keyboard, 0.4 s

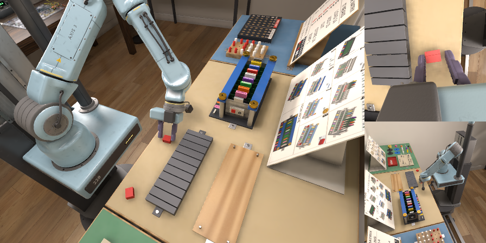R -99 547 403, -19 81 -55, -94 1 35, 36. Base. Camera 567, -9 76 65, 99 11 0

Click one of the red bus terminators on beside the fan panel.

> a1 f2 s1 k1 x36
